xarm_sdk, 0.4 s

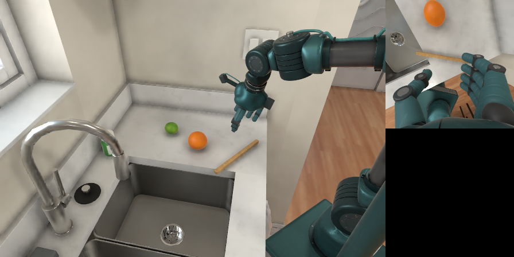R 399 113 1103, 28 -6 -96, 38 -91 17, 57, tips 0 -45 145, 35 30 147, 12 30 147, -12 30 147, -35 30 147. Camera -124 633 1643, 66 -42 -63, -54 -84 -1
arm.set_servo_cartesian([399.4, 112.9, 1103.1, 170.2, -13.3, 24.8])
arm.set_gripper_position(383)
arm.move_thumb(0.0, -45.2, 144.7)
arm.move_index(34.5, 29.7, 146.6)
arm.move_middle(11.5, 29.7, 146.6)
arm.move_ring(-11.5, 29.7, 146.6)
arm.move_little(-34.5, 29.7, 146.6)

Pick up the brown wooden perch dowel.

arm.set_servo_cartesian([395.8, 139.0, 1063.5, 169.7, -5.7, 55.6])
arm.set_gripper_position(232)
arm.move_thumb(0.0, -27.8, 144.7)
arm.move_index(34.5, 23.4, 146.6)
arm.move_middle(11.5, 23.4, 146.6)
arm.move_ring(-11.5, 23.4, 146.6)
arm.move_little(-34.5, 23.4, 146.6)
